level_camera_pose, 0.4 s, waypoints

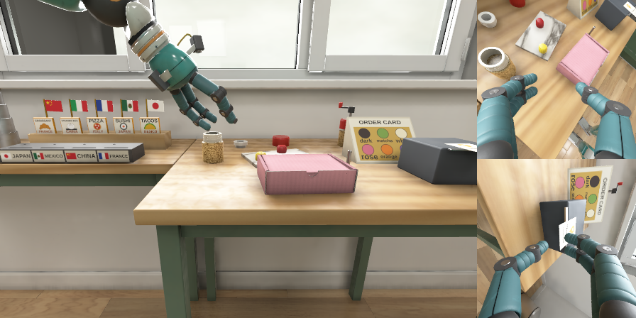R 443 87 348, 6 58 81, 1 -82 58, 25, tips 0 -22 145, 12 20 146, -12 20 147. L -40 46 432, 60 75 29, 61 -18 -77, 60, tips 0 39 145, 12 -38 147, -12 -38 146. Base. Head 8 16. Camera 174, 0 28 96, 100 0 0
R611522337506558581501418558025t500500500i500500500m500500500 L490512358560575529561482423060t500500500i500500500m500500500 B500500500 E500500

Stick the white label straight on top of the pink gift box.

R611523345505558581501418558025t500501500i500499500 L490512358560575529561482423059
